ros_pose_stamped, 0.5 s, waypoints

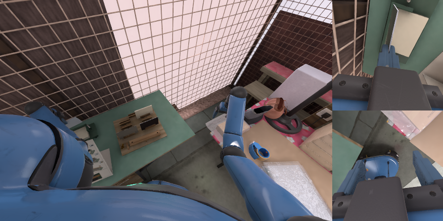R 617 -234 227, 0 0 -100, 0 -100 0, 94. L 339 773 203, 18 18 -97, -63 -73 -25, 1. Base. Camera 101 18 903, 57 14 -81, 24 -97 0
right_pose: {position: {x: 0.6168, y: -0.2341, z: 0.2266}, orientation: {x: -1.000, y: 0.000, z: 0.000, w: 0.000}}
right_gripper: {position: 0.0940}
left_pose: {position: {x: 0.3387, y: 0.7730, z: 0.2033}, orientation: {x: -0.929, y: 0.347, z: -0.053, w: 0.114}}
left_gripper: {position: 0.0009}
base: {forward: 0.0000, left: 0.0000, turn_left: 0.000}

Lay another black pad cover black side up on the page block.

right_pose: {position: {x: 0.6170, y: -0.2343, z: 0.2264}, orientation: {x: -1.000, y: 0.000, z: 0.000, w: 0.000}}
left_pose: {position: {x: 0.3338, y: 0.7829, z: 0.1691}, orientation: {x: -0.918, y: 0.376, z: -0.051, w: 0.119}}
left_gripper: {position: 0.0000}
